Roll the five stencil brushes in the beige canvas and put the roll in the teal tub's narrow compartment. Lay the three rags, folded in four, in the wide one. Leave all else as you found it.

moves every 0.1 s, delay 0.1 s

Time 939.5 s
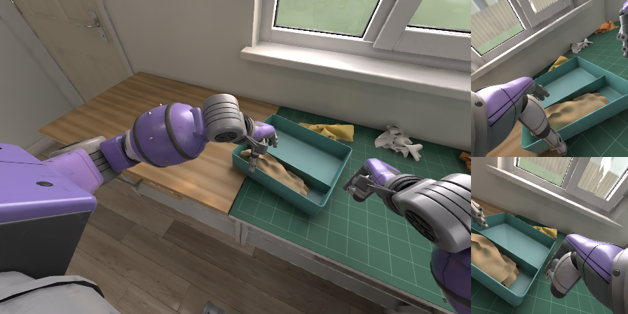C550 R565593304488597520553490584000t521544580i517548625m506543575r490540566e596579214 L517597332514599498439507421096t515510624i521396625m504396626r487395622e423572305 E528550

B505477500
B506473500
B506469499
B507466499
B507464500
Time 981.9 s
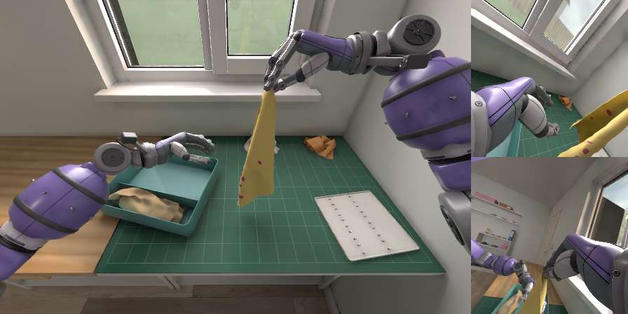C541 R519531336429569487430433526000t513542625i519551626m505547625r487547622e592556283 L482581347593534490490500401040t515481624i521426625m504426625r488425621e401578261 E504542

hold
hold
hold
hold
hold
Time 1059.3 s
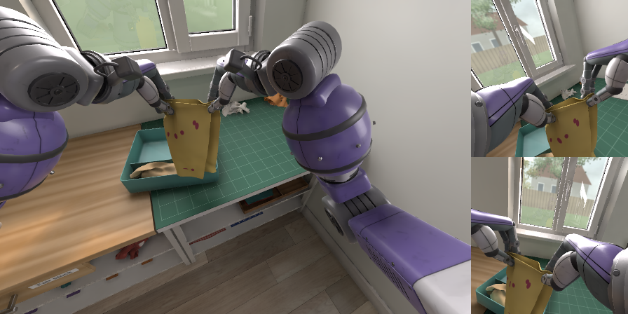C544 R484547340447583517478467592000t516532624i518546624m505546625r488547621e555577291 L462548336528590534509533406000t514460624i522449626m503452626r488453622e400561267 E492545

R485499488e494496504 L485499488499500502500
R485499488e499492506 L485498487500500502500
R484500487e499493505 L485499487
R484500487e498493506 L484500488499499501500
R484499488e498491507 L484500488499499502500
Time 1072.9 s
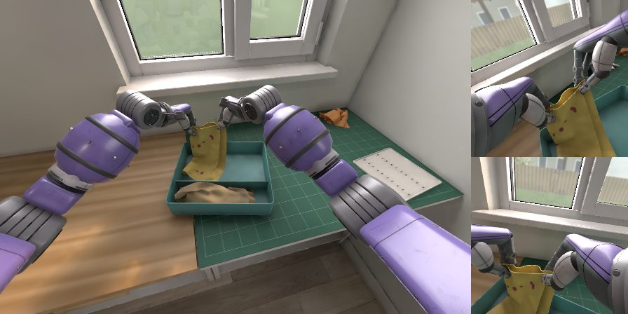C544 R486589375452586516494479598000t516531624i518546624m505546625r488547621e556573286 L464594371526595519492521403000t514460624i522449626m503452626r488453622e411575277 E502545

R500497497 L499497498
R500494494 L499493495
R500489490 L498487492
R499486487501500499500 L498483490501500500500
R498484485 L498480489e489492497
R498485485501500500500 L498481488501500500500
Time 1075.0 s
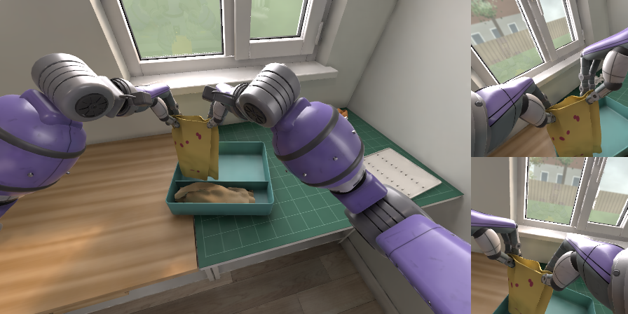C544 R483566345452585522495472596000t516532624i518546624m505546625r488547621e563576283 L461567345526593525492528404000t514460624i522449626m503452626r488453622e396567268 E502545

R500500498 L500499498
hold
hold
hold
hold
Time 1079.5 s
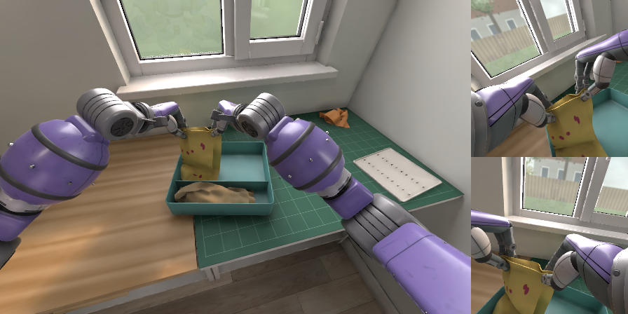C545 R483585362451585521493473596000t516531624i518546624m505546625r488547621e563582286 L461585357526593525493527404000t514460624i522449626m503452626r488453622e400576270 E502545

hold
hold
hold
R502502503 L500502503
R502504506 L500504506
R502507509499500500500 L500507510499500500500
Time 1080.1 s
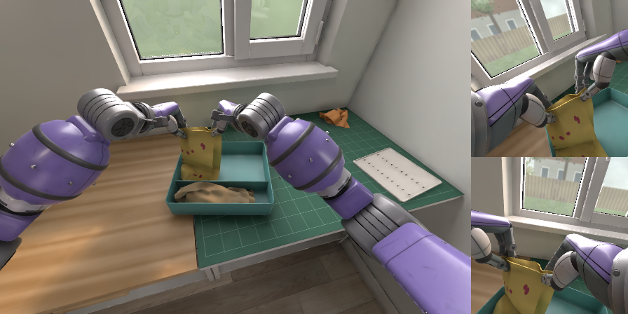C545 R483585362451585521493473596000t516531624i518546624m505546625r488547621e563582286 L462585358526593525493527404000t514460624i522449626m503452626r488453622e401576270 E502545

R502509511 L500509513
R503510513499500500500 L501510514499500500500
R503510513499501499500 L501510514499500500500
R502510513499501499500 L501510515499500500500
R502510512499500500500 L501510514498500500500
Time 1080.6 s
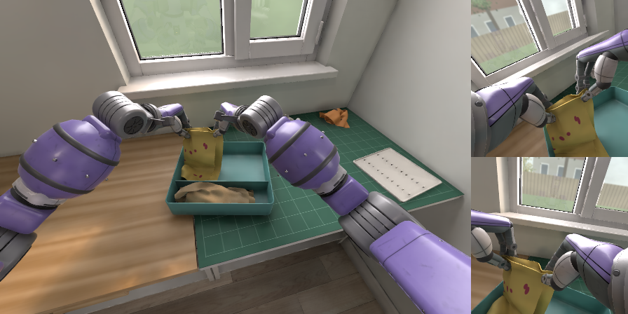C545 R484590368452585519493474596000t516531624i518546624m505546625r488547621e562581287 L462590364526594523493526404000t514460624i522449626m503452626r488453622e404577273 E502545

R502511512498500500500 L501510514
R503511512 L501510514499500500500
R502511512499500500500 L501511514499500500500
R502511511499500500500 L501512513498500500500
R502511509498500500500 L501512512
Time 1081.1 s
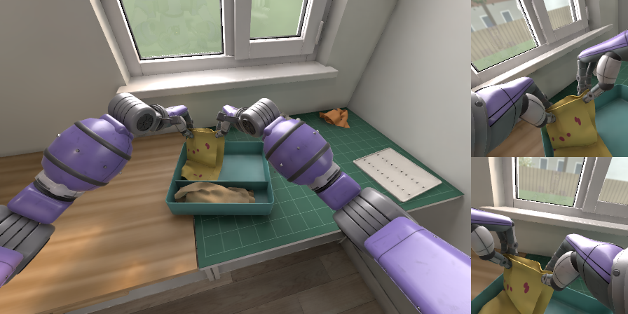C545 R485596374452586517493477597000t516532624i518546624m505546625r488547621e559580288 L463596371526594521493523403000t514460624i522449626m503452626r488453622e409578277 E502545

R502511506 L501511509498500500500e505498505
R501511500498500500500 L500510503
R500511494 L500510497498500500500
R500510489498500500500 L500511491
R500509487498500499500 L500509489498500501500
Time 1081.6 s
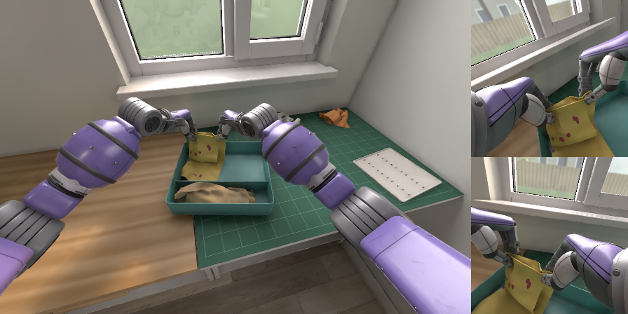C544 R485600371452586515494480598000t516532624i518546624m505546625r488547621e557578283 L463599370526595517492520402000t514460624i522449626m503452626r488453622e410576275 E502545

R500510486498500499500e507506494 L499509489
R500510486498500500500 L499510489498500500500
R500510485 L499510489498500500500
R500510486498500500500 L499509489498500500500
R500510486 L500510488
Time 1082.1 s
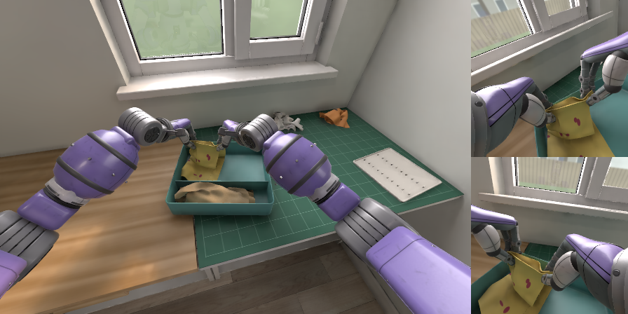C545 R485607368452587512493483598000t516532624i518546624m505546625r488547621e561585284 L463606368525596515493517402000t514460624i522449626m503452626r488453622e409580275 E502545

R500510487498500500500 L500510489498501500500
R500508489 L499508490
R499506492 L499506493499500500500
R500503496
hold
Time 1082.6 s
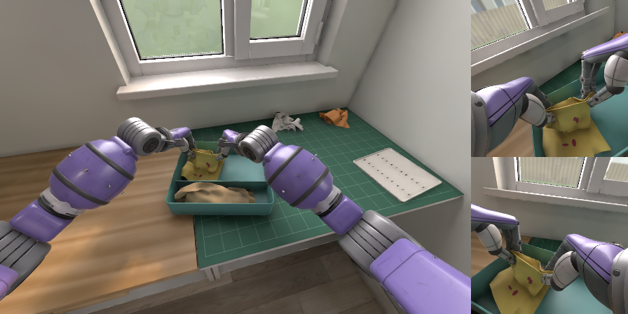C545 R485611362452587510493486599000t516532624i518546624m505546625r488547621e562588281 L463611363525596512493514401000t514460624i522449626m503452626r488453622e407582271 E502545

hold
hold
hold
R500501498 L499501498
R499503496499500500500 L499502497499500501500
R499505493 L499504495499500502500
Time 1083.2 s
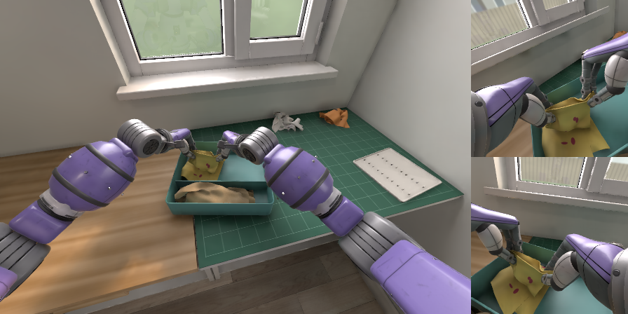C545 R485612361452587509493486599000t516532624i518546624m505546625r488547621e563589280 L463612362525596512493514401000t514460624i522449626m503452626r488453622e407582271 E502545

R498506491498500499500 L499505493499500503500
R498506489 L498507491499500503500
R497505490498500500500 L497506492498499503500
R498507490 L498507492498499504500
R498508490498499500500 L498507493499500504500
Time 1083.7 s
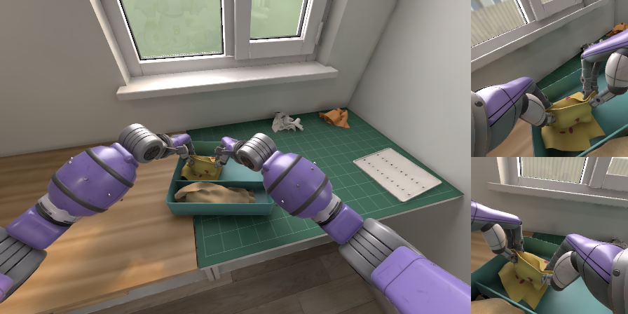C545 R484615356452588507494489599000t516532624i518546624m505546625r488547621e563591278 L462614358520598510493511401000t514460624i522449626m503452626r488453622e406583269 E502545

R499508491 L499508493499500503500
R499509492498500500500 L498508494498500503500
R499510492 L499509494498500504500
R498509492498500500500 L499509494498500504500
R499507494 L499507495499500503500
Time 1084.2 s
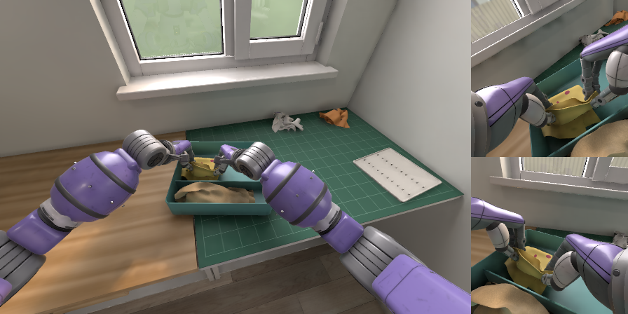C545 R483619351452588504493491599000t516532624i518546624m505546625r488547621e563593275 L461619355513599507493508401000t514460624i522449626m503452626r488453622e406584268 E502545

R499505496 L499505497499500502500
R500503498499500500500
L500501500
hold
hold
Ri502491496 Lt505467483i497521490m502511494r500499500
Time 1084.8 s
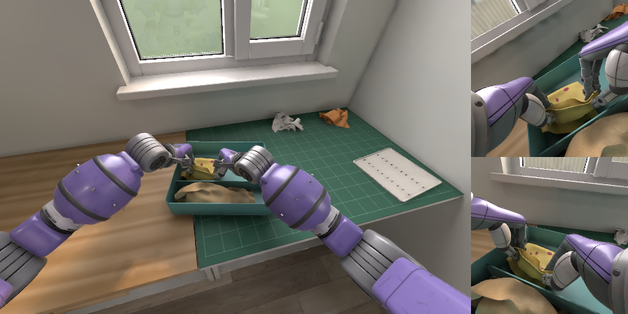C545 R483621350452588503493493600000t516532624i518546624m505546625r488547621e563594274 L461621354511599506493507401000t514460624i522449626m503452626r488453622e407584268 E502545

R500500501t500510497i503498499m499502499r499506501 L500500501t504477489i498512494m501503496r499494501
R500500502t499500500i502512502m499511501r499514501 L500500502t502499497i499495499m500489500r500487501
R500500503t498492501i500519502m499520501r500517500 L500500503t501515500i499487499m500477502r499479500
R500500503t498489501i500522500m500518500r500517500 L500500503t501519501i499483500m501481500r500484500
R500500503t499491501i500514500m500512500r500511499 L500500503t500518502i500483500m501487499r501492499
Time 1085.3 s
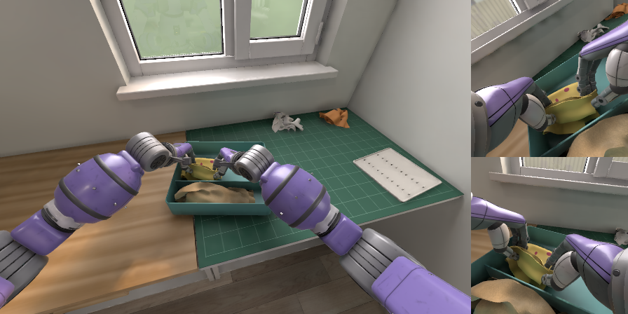C545 R483621351453588503493493600017t515529624i521560626m504560626r487562622e563594275 L461621354511599506493507400012t515466623i521441625m504436627r487437622e407584268 E502545

R500499503t500497500m500507499r500506500 L500500503t500507501i500492500m500497499r501495500
Rm500504500 L501500503
R500499502m500502500 L501499502t500499500r500497500
R500499501e502497503 L500498501
R500498501
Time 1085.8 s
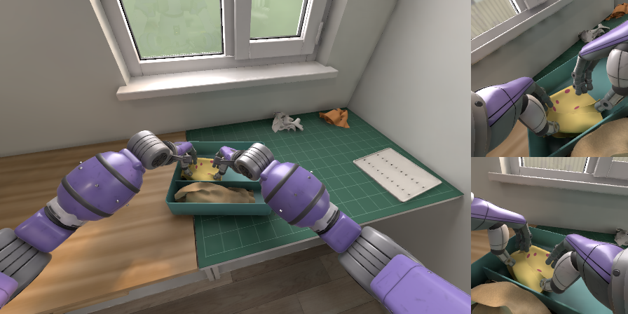C545 R483621352452588503493493600032t515524624i521570626m504570625r487570622e562593275 L461621356511599506493507401032t515477625i521429625m504430625r488429622e408584269 E502545

L500498500
R500499500
hold
hold
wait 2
R500496500t500496500i500504499m500504500r500504500 L500496500t500504500i500496500m500496500r500496500
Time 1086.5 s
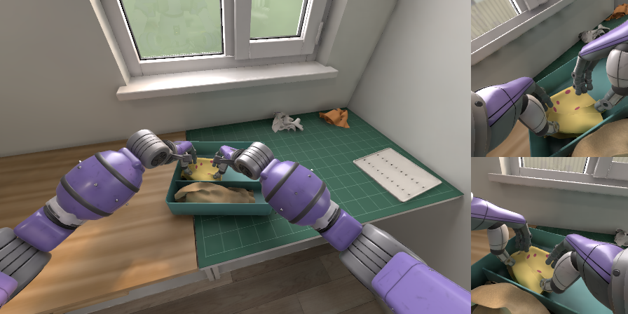C545 R483620352452588503493493600032t515524624i521570626m504570625r487570622e563592276 L461620356511599506493507401032t515477624i521429625m504430626r488429622e408584269 E502545

R500491500501500500500 L500491500501500499500
R501484500i500503500 L500484500
R501480500502500500500 L500480500501500499500
R501478501 L500478501502500498500e495491504
R502478501501500500500 L500478500
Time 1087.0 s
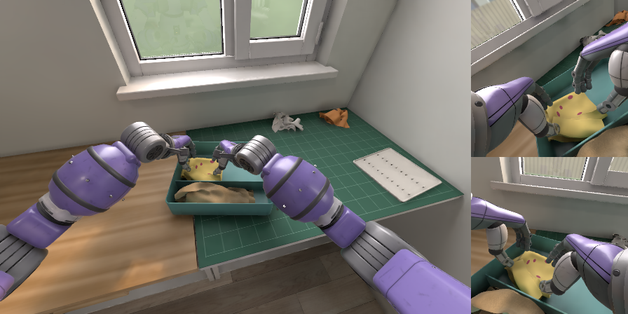C545 R483613352452588505493491599039t515520624i521574626m504574625r487574622e564591277 L461613356512599508493509401040t515480624i521425625m504426626r488425622e407582270 E502545

R507477500502500499500 L498478499502500498500
R512479498503499499500 L496478498502501498500
R519478497504499498500 L492479496503502497500
R524479497505499496500 L489479495505503497500
R529478497506499495500 L487480494505503497500
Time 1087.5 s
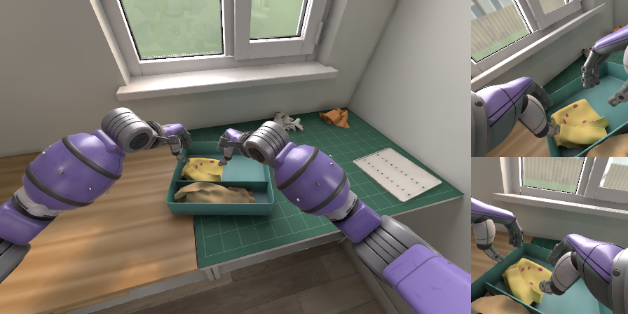C544 R489600348455589509493486599039t515520624i521574626m504574625r487574622e566586274 L458599351517598512491514401040t515480624i521425625m504426626r488425622e401576266 E502545

R532479496507499495500e529489496 L487479493505503496500
R533479495507498495500 L486479493506503496500
R533480495506498495500 L486480493506503496500
R532480496506499496500 L486480494505503496500
R532479496506499496500 L486480494505503496500
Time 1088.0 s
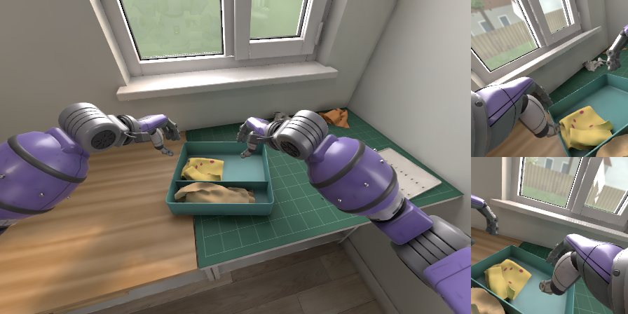C544 R506589346462591519489475596039t515520624i521574626m504574625r487574622e581581271 L451589348524595521487525404040t515480624i521425625m504426626r488425622e392571259 E502545

R532480496506499495500 L486480493505503497500
R531480496506499495500 L486481493505503497500
R526484496504499496500 L489484495504503497500
R519488497503499498500 L492489496503502498500
R510494499502499499500 L496494498
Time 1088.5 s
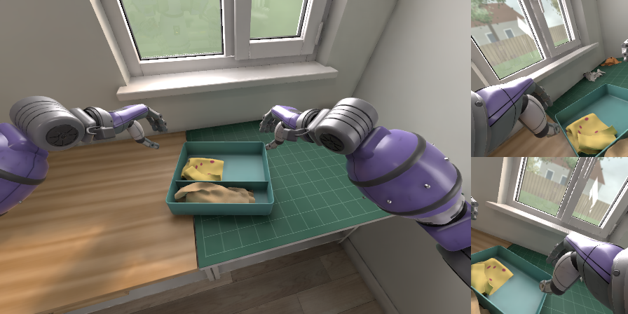C544 R521579344469591527485467593039t515520624i521574626m504574625r487574622e593576266 L445579345531591527483533407040t515480624i521425625m504426626r488425622e384565251 E502545

hold
hold
L500500501
L501501501t500502500i500498500m500498500r500498500
L504504501498502502500t500505500i500495500m500495500r500495500
L509509503496503505500
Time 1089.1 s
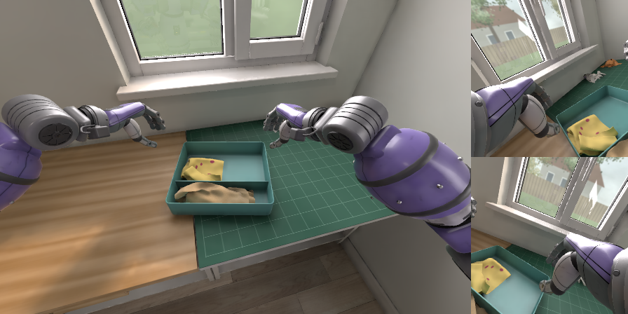C544 R523578344469591529485466593039t515520624i521574626m504574625r487574622e596574265 L445578345531591528483534408041t515481624i521425625m504425626r488425622e383564250 E502545

L516515505493504508500
L521520507491505510500
L523521507491506511500
L524522507490506512500
L524521507490506512500
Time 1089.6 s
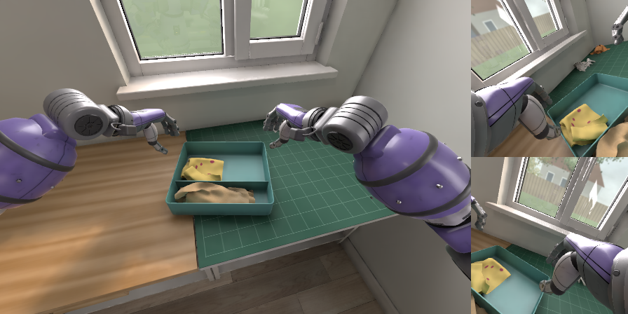C544 R523578344469591528485466593039t515520624i521574626m504574625r487574622e595574265 L452586347519597514472519406049t515485624i521421625m504421626r488420622e391567262 E502545

L524522507490507512500
L522523507491507511500
L519523506491506511500
L514524504491503509500
L508525503492501505500
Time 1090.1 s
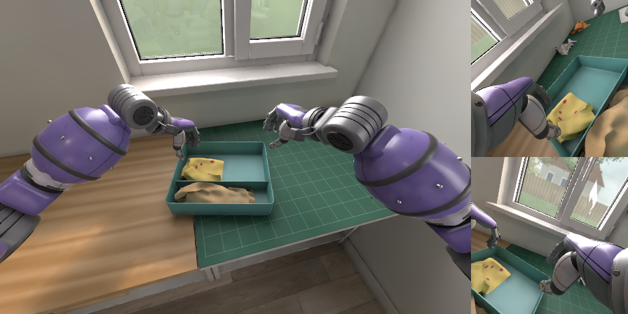C544 R523578344469591528485466593039t515520624i521574626m504574625r487574622e595574265 L463598350499600495459495409049t515485624i521421625m504421626r488420622e405569276 E502545

L504527502492500503500
L501524502494500503500
L501521501496500502500
L500518501497500501500
L500518500497500501500
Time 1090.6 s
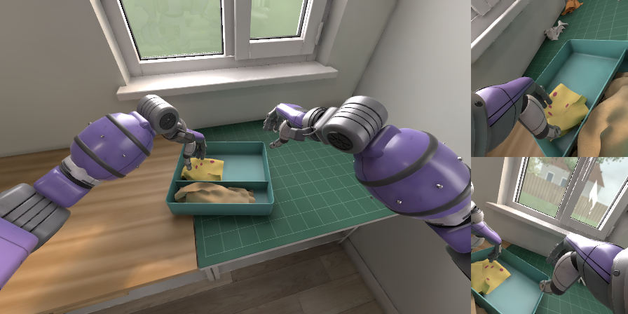C544 R523578344469591528485466593039t515520624i521574626m504574625r487574622e595574265 L465611350492598483459481411049t515485624i521421625m504421626r488420622e412572280 E502545

L500518500497500502500
L500518500498500502500
L500517501498500501500
L500514500498500501500
L501509500
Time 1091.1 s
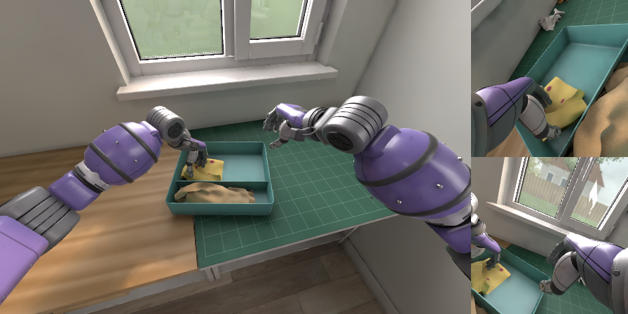C544 R523578344469591528485466593039t515520624i521574626m504574625r487574622e595574265 L465620350490597478460476412049t515485624i521421625m504421626r488420622e415574280 E502545

L500505500e499498501
hold
hold
hold
Lt500496500i500502500m500503500r500503500
L500500499t500493500i500508500m500505500r500505500
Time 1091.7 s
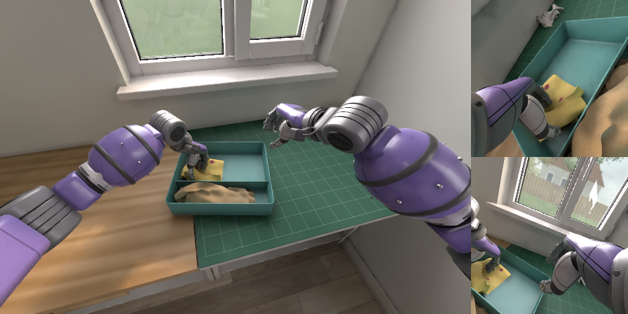C544 R523578344469591528485466593039t515520624i521574626m504574625r487574622e596574265 L465622350489597477460475412049t515485624i521421625m504421626r488420622e416574281 E502545

L499501498t500494500i500510500m500506500r500505500
L499501498t500495500i500505500m500506500r500505500
L499501498t500496500i500503500m500505500r500505500
L499501497t500493499i500503500m500502499r500507500
L499501497499500500500t500499500i500501500m500502500r500502500
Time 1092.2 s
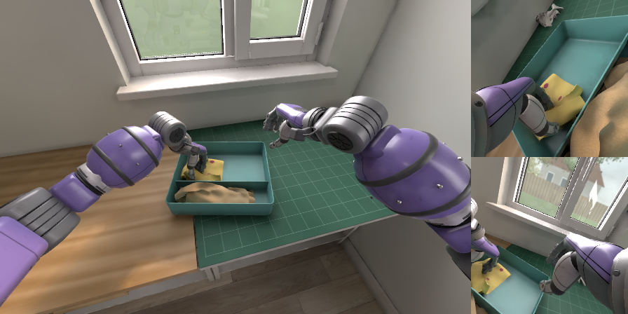C544 R523578344469591528485466593039t515520624i521574626m504574625r487574622e596574265 L465623349489597477460475412032t515477625i521430625m504429626r488428622e415574280 E502545

L499501498t500496499i500502499m500502499r500505500
L499501498t500502500i500499500m500501500r500499500
L498501497t500501500
L498501498i500499501
L499501499
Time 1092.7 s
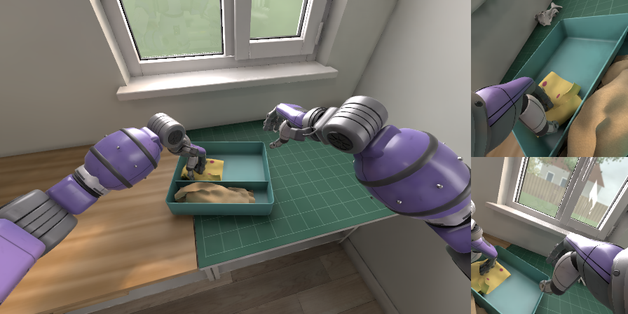C544 R523578344469591528485466593039t515520624i521574626m504574625r487574622e595574265 L464623348489597476460474412029t515475624i521431625m504431625r488430622e414574279 E502545

hold
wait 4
L500499500t500496500i500506500m500504500r500505500
L500498499
L500497499t500496500m500505500r500505500
L499496499t500496499i500504499m500501500r500505500
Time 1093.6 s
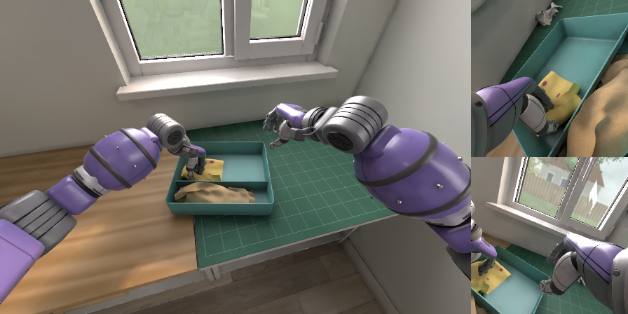C544 R523578344469591528485466593039t515520624i521574626m504574625r487574622e595574265 L464623348489597476460474412023t515473624i521435626m504434625r488434622e414574279 E502545

L499495499t501485496i500510497m500504499r500506500
L499495499t502476492i500514495m500506498
L500496498t499504502i500497501m500501501r500498500
L499496498t499507503i500496502m500499501r500500499
L499496497t499513504i500492502m500497501r500496500
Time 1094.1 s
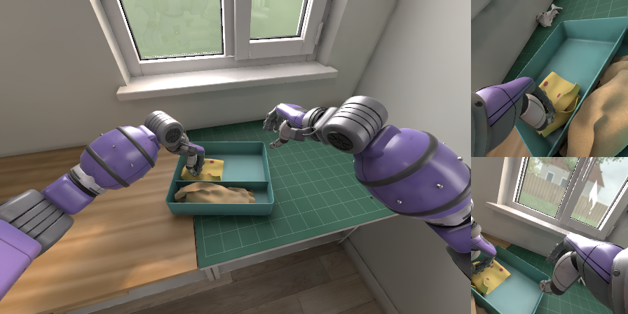C544 R523578344469591528485466593039t515520624i521574626m504574625r487574622e596574265 L464621347489597476460474412000t516457620i521445623m504439624r488440622e413574279 E502545

L499496497r500498500
L499496497
L498496498
L499497498
L499498498
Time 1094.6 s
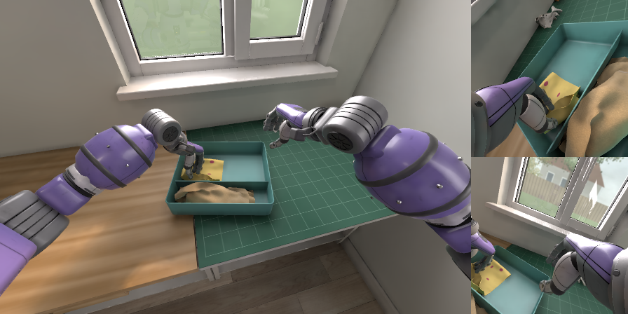C544 R523578344469591528485466593039t515520624i521574626m504574625r487574622e595574265 L463619346489597476460474412018t515469624i521437625m504437625r488436622e411573278 E502545

L500499499
hold
hold
hold
L500500502501500499500t500496500i500502500m500502500r500503500
L501499505502499499500t500494500i500504500m500505500r500505500
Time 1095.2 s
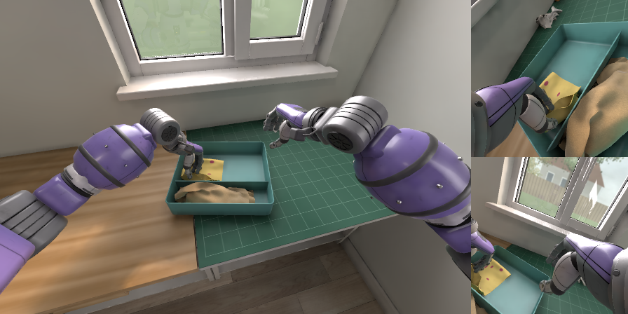C544 R523578344469591528485466593039t515520624i521574626m504574625r487574622e595574265 L463618345489597476460474412018t515470624i521437625m504437625r488436622e411573278 E502545

L501498508504498499500t500494500i500504500r500505500
L502498511505498498500t500496500i500504500m500505500r500505500
L502498512505499498500t500499500m500501500
L502498512504499498500t501494498i500503499m500501499r500504500
L501500511505498498500t500499500i500502500m500502500r500501500
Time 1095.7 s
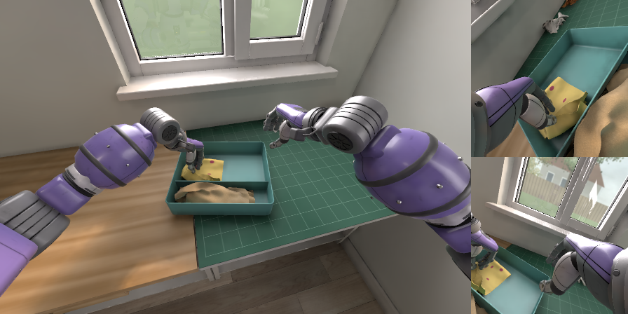C544 R523578344469591528485466593039t515520624i521574626m504574625r487574622e595574265 L464618351493598483461482410006t515463624i521442625m504442625r488444622e412574278 E502545

L500503509506497498500t500497499i500501500m500501500r500503500
L500505508507497497500t501493498i500504499m500502500r500499500
L500506507507498497500t500501500i500501500m500501500
L500507506505499498500t500499500
L500508504503499499500t499505502
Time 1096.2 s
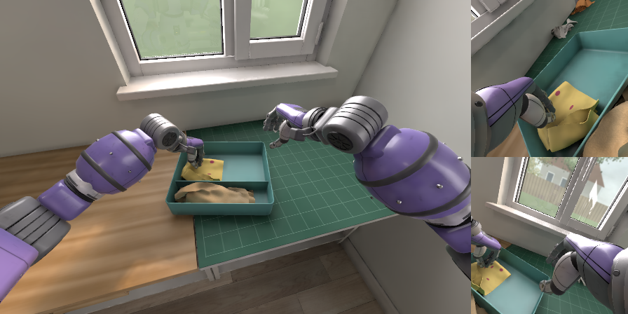C544 R523578344469591528485466593039t515520624i521574626m504574625r487574622e596574265 L464620355498600493464493407000t516459623i521445625m504444625r488444622e412576277 E502545

L500508502
L500509500
L500509500t500501500
L500509500
L500507500
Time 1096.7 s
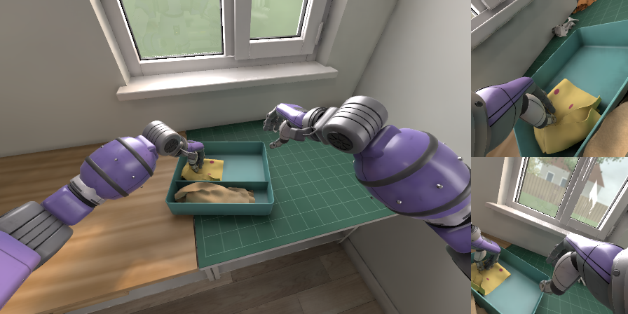C544 R523578344469591528485466593039t515520624i521574626m504574625r487574622e596574265 L464624356498600495465495406003t515462625i521444625m504444625r488444622e412578276 E502545

L500505500
L500502500
hold
hold
L500500500
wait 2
L500500501
L500500503
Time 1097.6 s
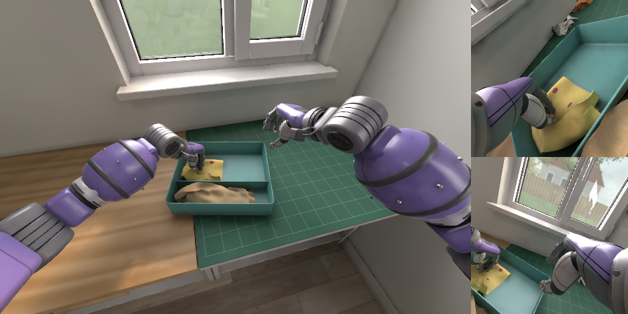C544 R523578344469591528485466593039t515520624i521574626m504574625r487574622e595574265 L464626356498600495465495406003t515462624i521444625m504444625r488444622e413578275 E502545

L501500505
L501500506
L500500507
L500500507
L500500507
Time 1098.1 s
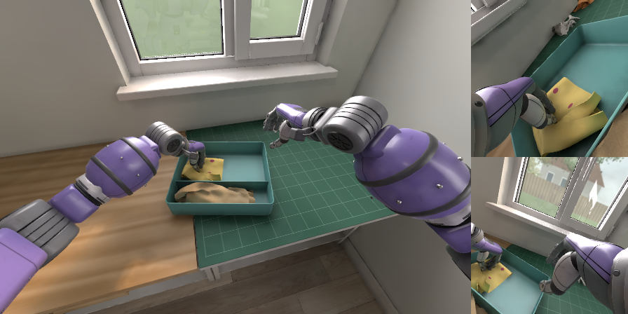C544 R523578344469591528485466593039t515520624i521574626m504574625r487574622e595574265 L464626359498600495465495406003t515462624i521445625m504445625r488444622e414578277 E502545

L500500506
L500500505
L500500504
hold
hold
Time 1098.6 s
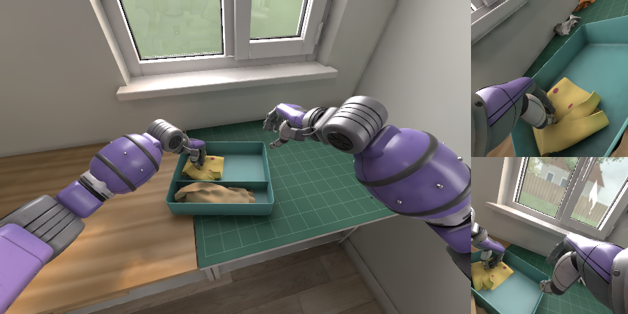C544 R523578344469591528485466593039t515520624i521574626m504574625r487574622e595574265 L465626362498600495465495406003t515462624i521445625m504445625r488444622e416577278 E502545

hold
L500496500500501500500
L501491501499501501500
L501487502498501501500
L501487501498502500500
L500488501499502500500
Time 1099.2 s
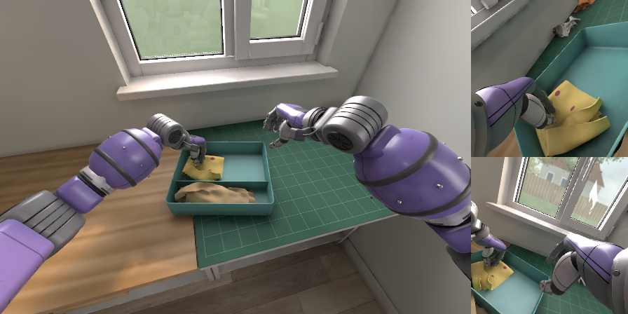C544 R523578344469591528485466593039t515520624i521574626m504574625r487574622e596574265 L465622362497600493464493407003t515462624i521445625m504445625r488444622e417576280 E502545

L500489501499502501500
L501493501
L501497501
hold
hold
L500500499t500503500i500497500m500497500r500497500
